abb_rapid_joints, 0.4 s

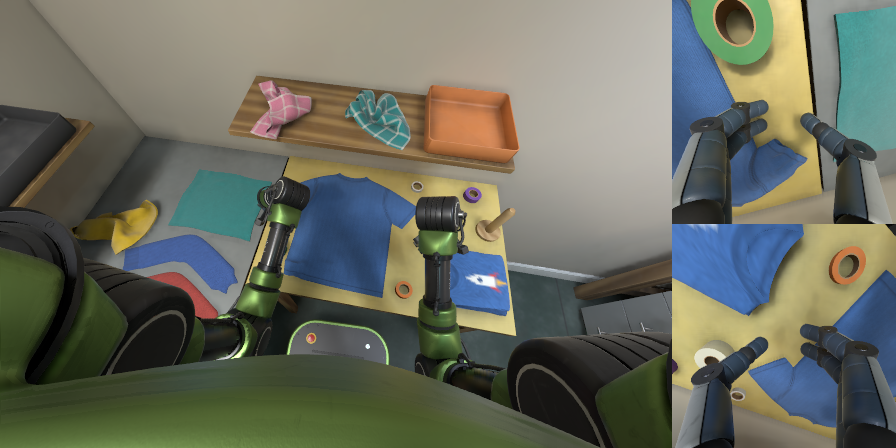R joints -11 -6 131 -37 -102 -130, 420 -224 122, 0 0 -100, -57 82 0, 35, tips 0 -26 145, 12 26 146, -12 26 146. L joints -9 -2 113 -46 -94 -113, 477 257 54, 7 11 -99, 36 92 13, 36, tips 0 27 146, 12 -25 146, -12 -26 147. Torso joints 595. Base. Camera 96 8 801, 45 6 -89, 13 -99 0
T_ROB_R: MoveAbsJ [-10.5,-5.9,130.8,-37.0,-102.5,-129.9], vmax, fine, tool0;
T_ROB_R: g_MoveTo 35.0;
T_ROB_R: Set_thumb [0.0,-26.4,145.2];
T_ROB_R: Set_index [11.5,25.8,146.3];
T_ROB_R: Set_middle [-11.5,25.7,146.3];
T_ROB_L: MoveAbsJ [-8.7,-2.0,112.6,-45.8,-94.0,-112.6], vmax, fine, tool0;
T_ROB_L: g_MoveTo 35.5;
T_ROB_L: Set_thumb [0.0,27.1,145.7];
T_ROB_L: Set_index [11.5,-25.2,146.3];
T_ROB_L: Set_middle [-11.5,-25.9,146.5];
Set_torso [595.4];
Set_base [0.0,0.0,0.0];

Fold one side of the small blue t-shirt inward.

T_ROB_R: MoveAbsJ [-10.5,-5.9,130.8,-37.0,-102.4,-129.9], vmax, fine, tool0;
T_ROB_R: Set_thumb [0.0,-26.7,145.2];
T_ROB_R: Set_index [11.5,25.7,146.4];
T_ROB_R: Set_middle [-11.5,25.6,146.4];
T_ROB_L: MoveAbsJ [-11.3,6.0,99.7,-51.8,-96.3,-100.6], vmax, fine, tool0;
T_ROB_L: g_MoveTo 35.8;
T_ROB_L: Set_thumb [0.0,26.5,145.7];
T_ROB_L: Set_index [11.5,-26.2,146.3];
T_ROB_L: Set_middle [-11.5,-25.7,146.6];
Set_base [0.0,0.1,0.0];
